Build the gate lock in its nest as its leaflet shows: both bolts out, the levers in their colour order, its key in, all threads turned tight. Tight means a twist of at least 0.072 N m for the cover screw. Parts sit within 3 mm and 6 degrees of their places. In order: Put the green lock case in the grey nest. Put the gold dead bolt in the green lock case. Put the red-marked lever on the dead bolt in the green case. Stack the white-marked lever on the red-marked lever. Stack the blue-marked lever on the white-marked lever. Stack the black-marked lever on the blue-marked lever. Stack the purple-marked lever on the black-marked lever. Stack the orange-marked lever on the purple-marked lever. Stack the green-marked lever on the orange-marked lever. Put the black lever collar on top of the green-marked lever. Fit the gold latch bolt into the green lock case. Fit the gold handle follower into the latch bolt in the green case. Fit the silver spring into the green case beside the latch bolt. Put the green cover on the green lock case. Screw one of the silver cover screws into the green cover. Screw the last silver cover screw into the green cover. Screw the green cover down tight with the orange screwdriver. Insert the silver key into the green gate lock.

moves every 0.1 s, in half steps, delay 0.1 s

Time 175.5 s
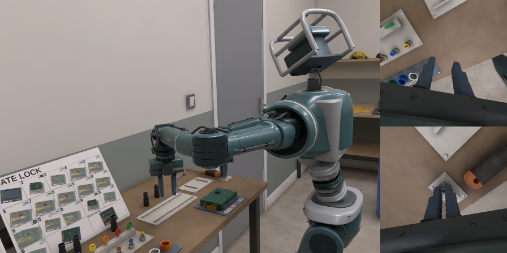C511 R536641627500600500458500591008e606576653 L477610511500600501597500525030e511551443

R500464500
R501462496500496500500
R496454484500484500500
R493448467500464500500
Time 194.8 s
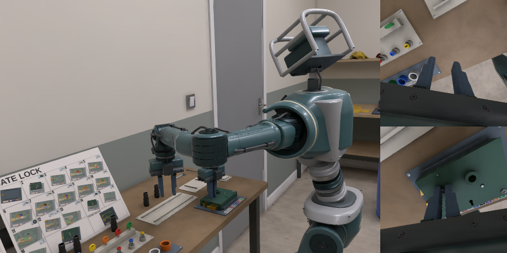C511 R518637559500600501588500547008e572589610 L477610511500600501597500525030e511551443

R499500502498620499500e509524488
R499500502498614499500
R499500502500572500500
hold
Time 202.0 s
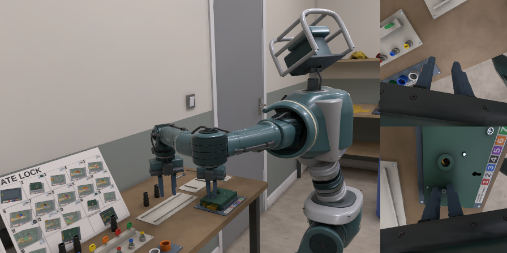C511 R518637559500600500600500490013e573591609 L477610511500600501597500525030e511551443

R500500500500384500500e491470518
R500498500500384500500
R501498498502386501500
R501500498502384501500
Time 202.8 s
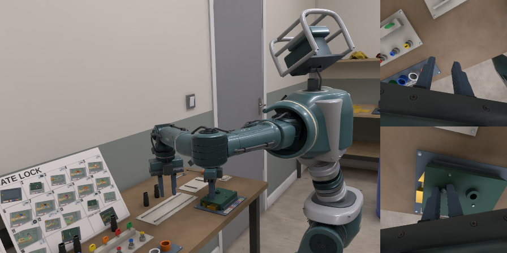C511 R518637559500600500498500600013e570581613 L477610511500600501597500525030e511551443

R500500500502386501500
R500498500499384502500
R500500500500384500500e495478505
R500500500502384501500
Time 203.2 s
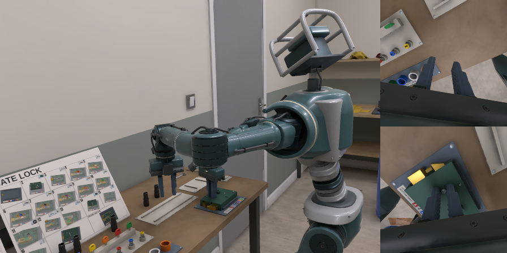C511 R518637560500600500424500565013e569577614 L477610511500600501597500525030e511551443

R501500498502382501500
R501500498500384500500
R500500500500384500500
R500500500501384502500e497482503
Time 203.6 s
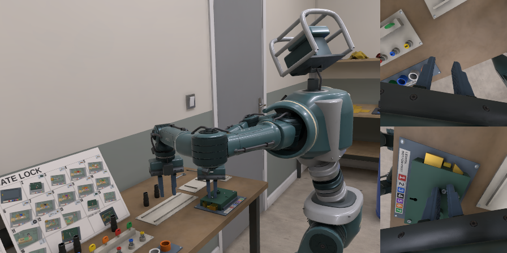C511 R518637559501600500401501486013e568574615 L477610511500600501597500525030e511551443

R500500500501384502500
R500500500502384501500
R500500500500384500500
R500500500500386500500
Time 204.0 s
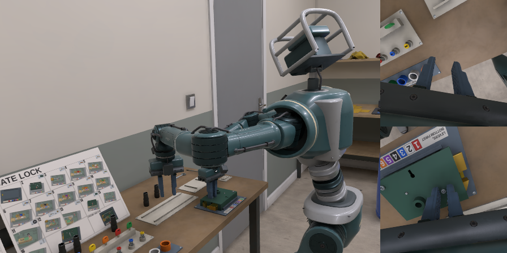C511 R518637559500600500445500417013e567571615 L477610511500600501597500525030e511550443

R500500500501392502500e496484501
R500500500501432502500
R500498500500472500500
hold
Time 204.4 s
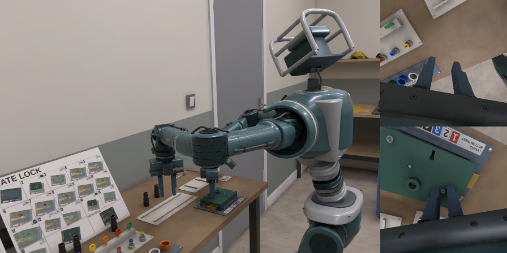C511 R518637559500600500503500400013e567569615 L477610511500600501597500525030e511551443

hold
R500500500500550500487
R500500500498598499500
R500502500498618499500
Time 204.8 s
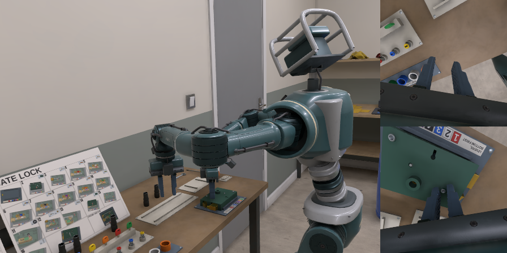C511 R518637560500600500481500402008e567570615 L477610511500600501597500525030e511551443

R501502498498618499500
R501502498499620498500e502510499
R501502498499618498500
R501502498498618499500
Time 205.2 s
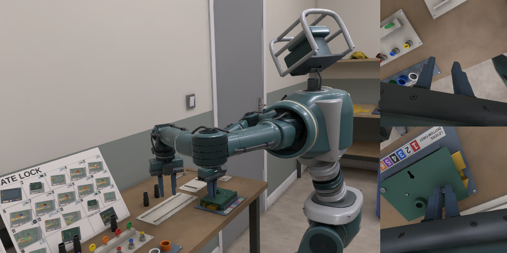C511 R518637560500600500413500451007e568573615 L477610511500600501597500525030e511551443

R501500498498618499500
R501500498498620499500e502510499
R501500498498620499500
R501500498498618499500
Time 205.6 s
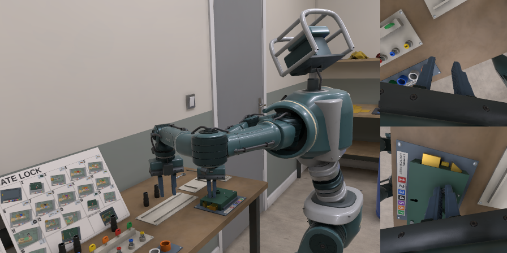C511 R518637560500600500406500535007e568576615 L477610511500600501597500525030e511551443

R501500498498618499500
R501500498496618499500
R500500500496620499500
R500500500498618499500e504516495
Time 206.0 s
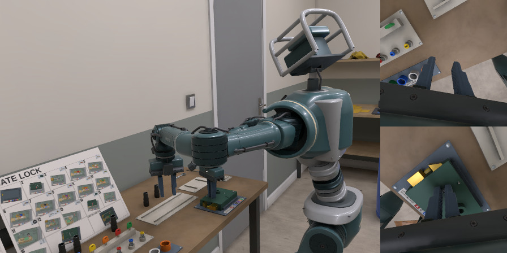C511 R518637560500600500466500594007e570581614 L477610511500600501597500525030e511551443

R500500500499618498500
R500500500498620499500
R500500500498620499500
R500500500498620499500e507522491
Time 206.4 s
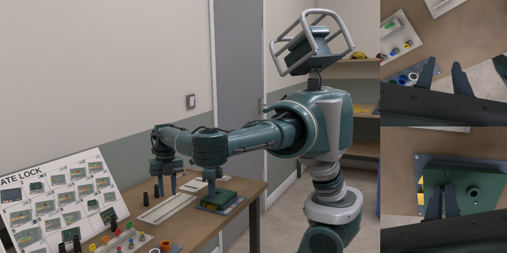C511 R517637560500600500549500587007e571585612 L477610511500600501597500525030e511551443

R500502500498612499500
R502502499498572499500
hold
R501502496500504500500
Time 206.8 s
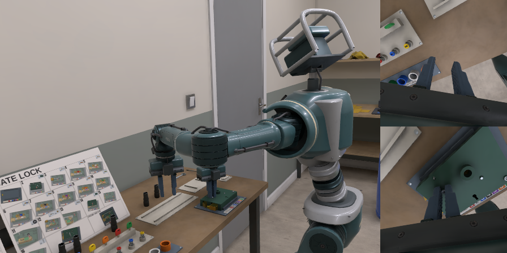C511 R517637560500600500592500540007e572588611 L477610511500600501597500525030e511551443

hold
hold
R501502496499542498500
R501502496499586498500
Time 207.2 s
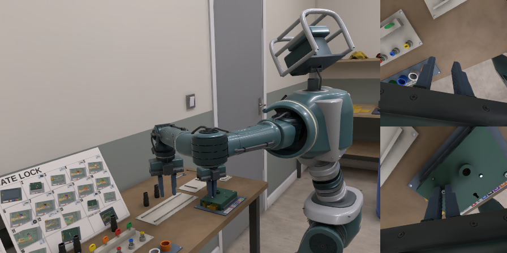C511 R517637560500600500593500537007e572589610 L477610511500600501597500525030e511551443

R501500498498606499500e508522488
R501502498498600501500
R500502500498564499500
R500502500500524500500
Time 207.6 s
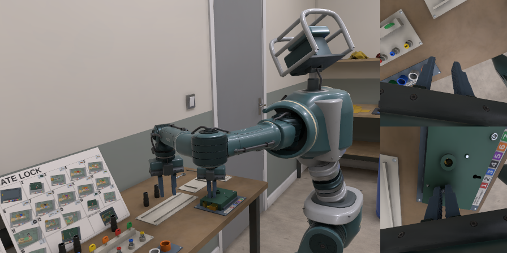C511 R518637559500600500595500468007e574593608 L477610511500600501597500525030e511551443

hold
hold
R500502500500500500510
R500502500500500500507
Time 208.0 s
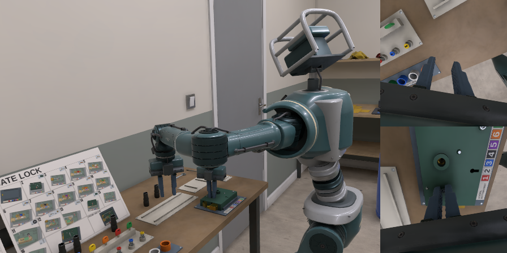C511 R518637559500600500593500463007e574593608 L477610511500600501597500525030e511551443

hold
hold
R500496500
R500480500
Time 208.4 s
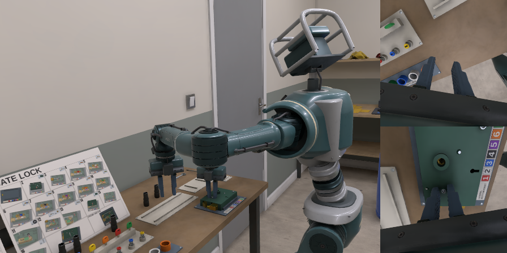C511 R518637559500600500593500463014e574593608 L477610511500600501597500525030e511551443

R500462500
R500462500
R500472500
R500486500
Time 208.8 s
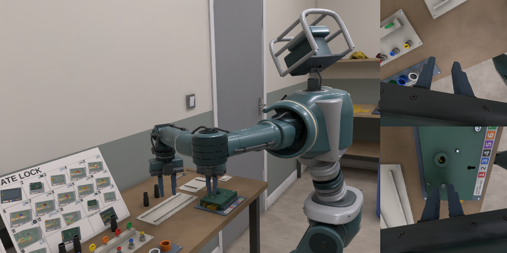C511 R518631560500600500593500463014e573591608 L477610511500600501597500525030e511551443

hold
hold
B501501500
B508505501
B519513502
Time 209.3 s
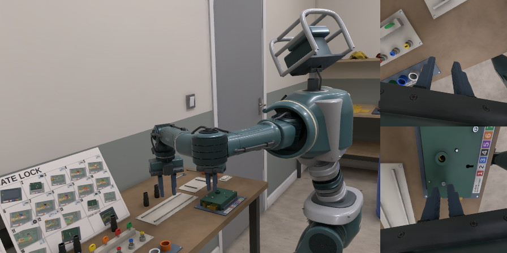C511 R517630560500600500593500463014e571591608 L477610511500600501597500525030e510551443

B530520503
B535524503
B531522503
B520514502
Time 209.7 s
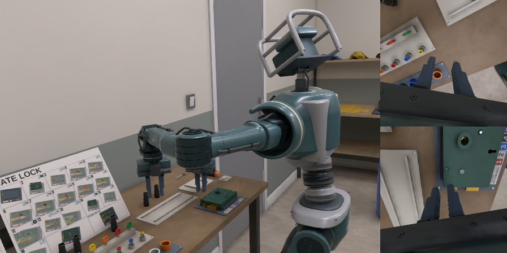C511 R502630559500600500593500464014e555591608 L462611510500600501597500526030e495551442

R504496499
hold
hold
hold
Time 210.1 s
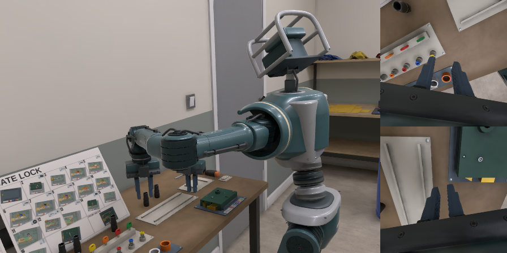C511 R498629559500600500593500464014e552591608 L458610510500600501596500526030e493551442

hold
hold
hold
R514502545509482496533
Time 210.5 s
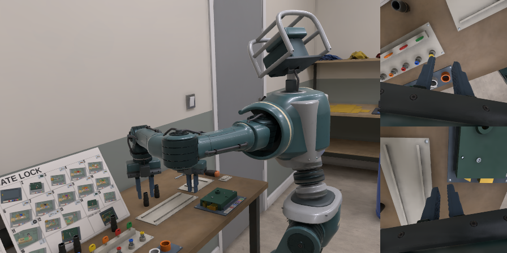C511 R498630559500600500593500464014e553591608 L458610510500600501596500526030e493551442

R528502588520462495500
R532502610526454497500e518460586
R532502610526452497500e518436594
R530500610526454497500e526442586
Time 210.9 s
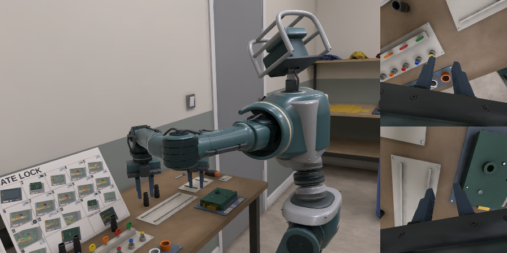C511 R503630577500599514599501490043e556583624 L458610510500600501596500526030e493551442

R530500608525454499500e539462577
R529500607524454503500e550472574
R527502607526454505500e557474572
R527500607525454507500e567470572
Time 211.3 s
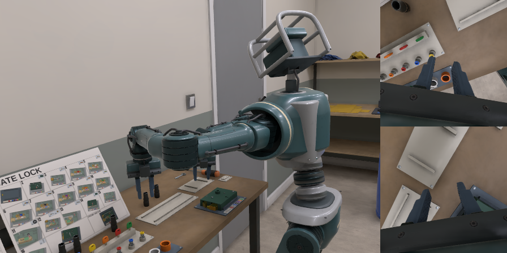C511 R510630600492595530597501524047e566576640 L458610510500600501596500526030e493551442

R527500607525454509500e578472571
R525498606524456511500
R523500604522456512500
R524498602520454516500
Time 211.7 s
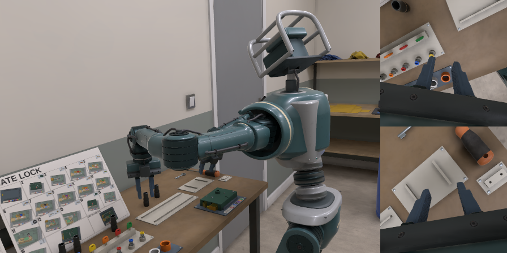C511 R515630622473587541584500555047e584571655 L458610510500600501596500526030e493551442

R524502600520454516500
R519514588517460515500
R514526568511470513500
R510522538506482508500
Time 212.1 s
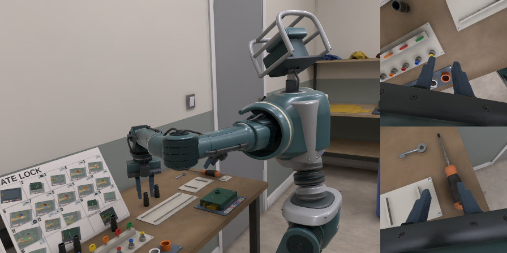C511 R519632642452578539563500578047e607569662 L458610510500600501596500526030e493551442

R505508514
hold
hold
R498516499
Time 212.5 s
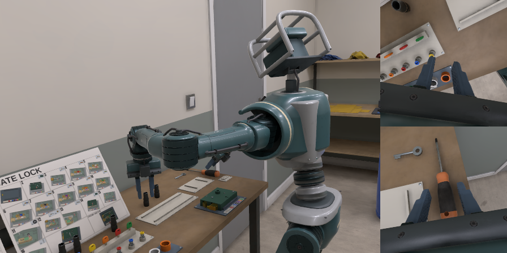C511 R520634645448577537558500581047e610569662 L458610510500600501596500526030e493551442

R499530498
R501538498
R501534498
R500524500
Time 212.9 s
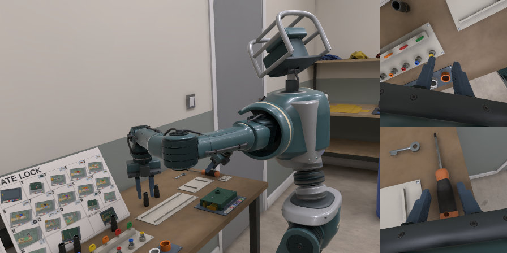C511 R520640644448577538558500581047e609573661 L458610510500600501596500526030e493551442

R501514498
R500506500
hold
hold
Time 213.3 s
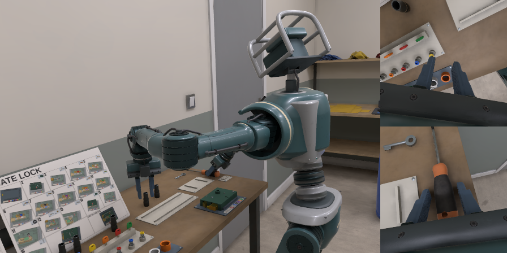C511 R520643644448577538558500581047e608574661 L458610510500600501596500526030e493551442

hold
R500500500500500500460
R500500500500500500460
R500500500500500500460
R500500500500500500463
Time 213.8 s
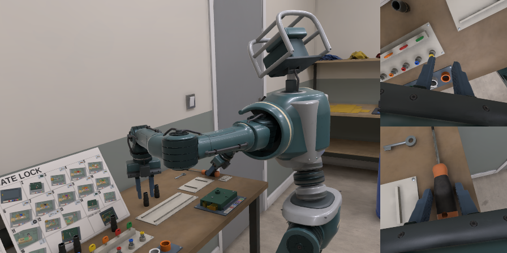C511 R520643644448577538558500581033e608574661 L458610510500600501596500526030e493551442

hold
hold
R500492500
R500478500
R500452500e502470507
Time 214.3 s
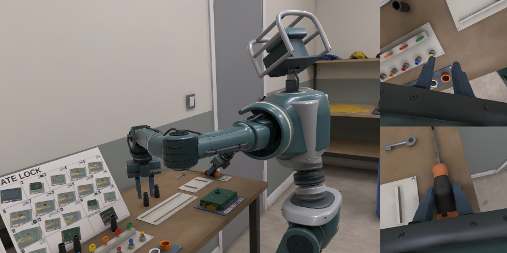C511 R520642644448577537558500581032e609573661 L458610510500600501596500526030e493551442

R501426498
R500408492
R498404479
R496412462494502490500
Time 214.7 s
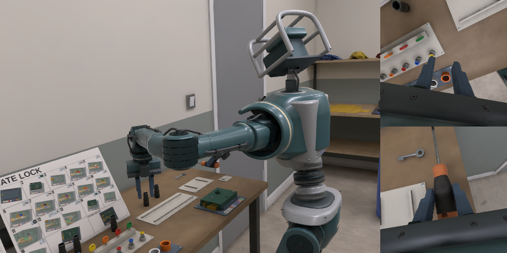C511 R520626643448577537558500581032e610565663 L458610510500600501596500526030e493551442

R497424443482506474500
R498436423471510463500e420454488
R499450404464512457500e408456481
R501460392461512454500
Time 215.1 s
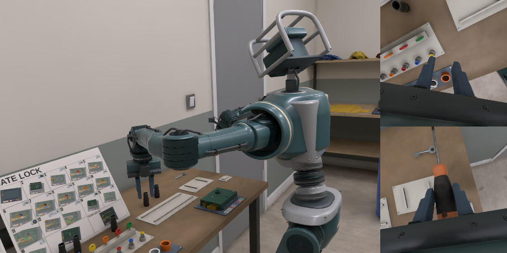C511 R520610630466590527563500578032e595556661 L458610510500600500596500526030e493551442

R500466388461510454500
R499466384460510456500
R498468385459510460500
R498466385459512460500
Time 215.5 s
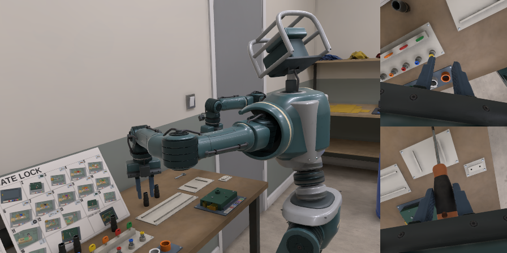C511 R520603606499600502569500572032e576554652 L458610510500600500596500526030e493551442

R496464385459512460500
R496462385459512462500
R496462387456512463500
R496462387454512463500e450524449
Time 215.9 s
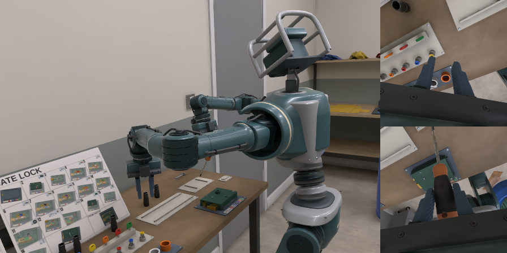C511 R519595582526592471575499566032e563558641 L458610510500600500596500526030e493551442

R493462388452512464500e459534451
R494486407460510470500e470540459
R496526441476506483500
R497542472489502493500
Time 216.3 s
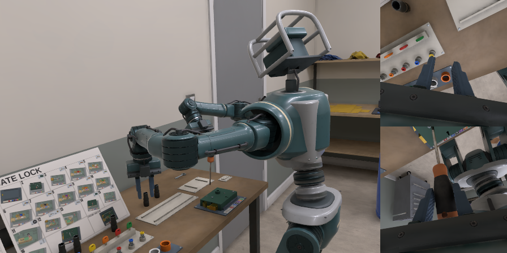C511 R518590561543571444580499560032e556565632 L458610510500600501596500526030e493550442

R500526492
R501506498
R500500500
hold
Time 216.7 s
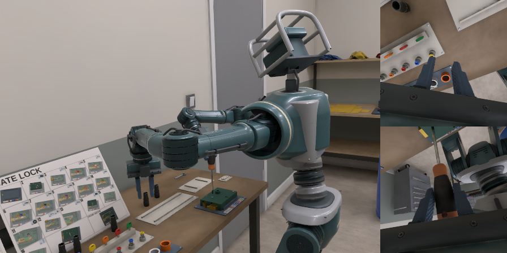C511 R518595559544569442580500560032e556568632 L458610510500600501596500526030e493551442

R499504504
R498514508
R498520508502500501500
R499518504
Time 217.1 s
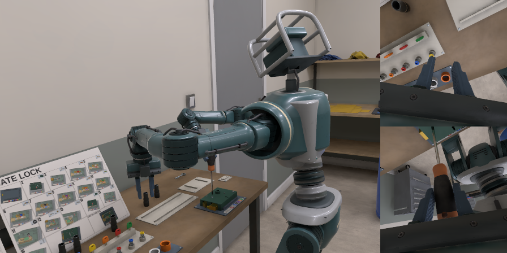C511 R518598560544569442580500560032e556569632 L458610510500600501596500526030e493551442

R500512500
R500510500
R500508500
hold
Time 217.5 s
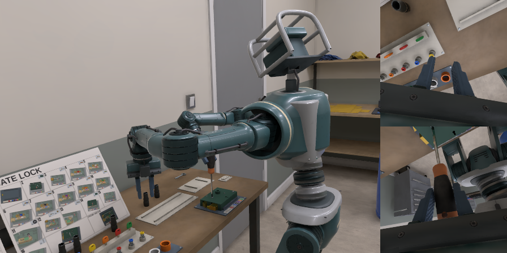C511 R518600560544569442580500560032e557570632 L458610510500600501596500526030e493550442

hold
R500504500500512500500
R500506500500524500500
R500506500500528500500
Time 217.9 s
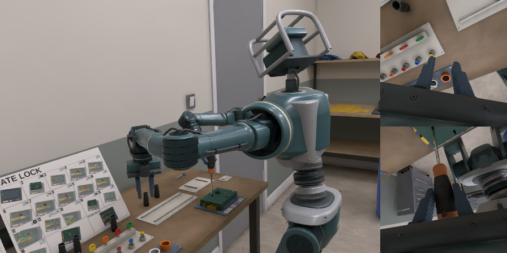C511 R518600560539569439585500553032e559570634 L458610510500600501596500526030e493550442

R498504499500528500500
R498504499500528500500
R498504499500530500500
R498504499500530500500
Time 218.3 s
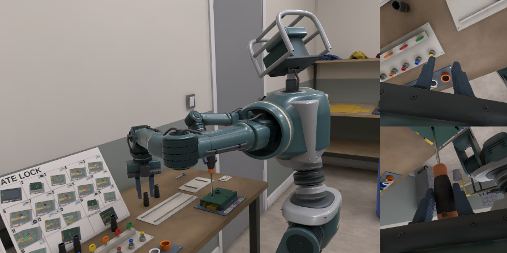C511 R518600560526569432594500535032e564572640 L458610510500600501596500526030e493551442

R498504499500530500500
R498504499500530500500e528496526
R498502499500528500500
R500502500501518502500
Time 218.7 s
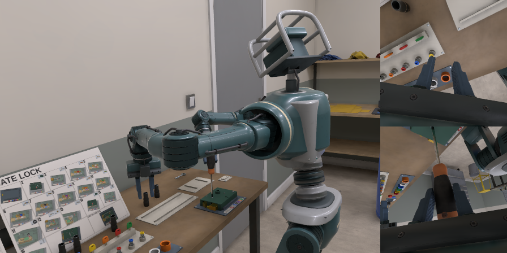C511 R518600560512569428599499516032e570572645 L458610510500600501596500526030e493551442

R500502500501506502500
R498496501502494501500
R498490501500486500500
R499480498502486501500
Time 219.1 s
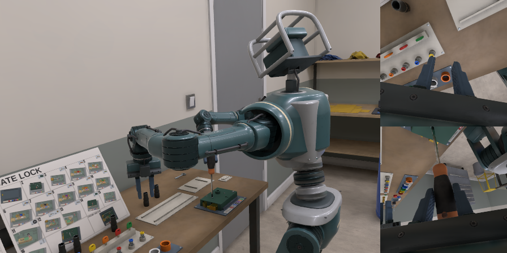C511 R518599560513569429598499518032e569571644 L458610510500600501596500526030e493551442

R502476494
R502482494
hold
hold
